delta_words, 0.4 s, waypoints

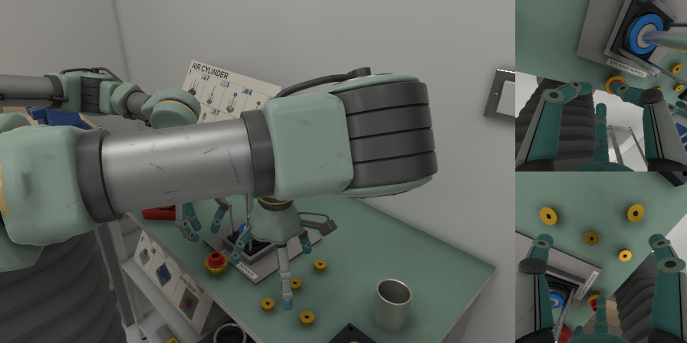R 22 507 515, 0 100 -1, -76 0 -65, 142, tips 0 -82 147, 71 41 147, -71 41 147. L -127 484 606, 12 98 -17, 99 -11 8, 34, tips 0 25 147, 21 -12 147, -22 -13 147. Base. Camera 566, -1 50 86, 100 3 0

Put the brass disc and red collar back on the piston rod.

R down 4 tipaway 0t500501500i500500500m500500500 L down 29 tipnear 1 ccw 2 open 1i500500500m500500500 B500500500
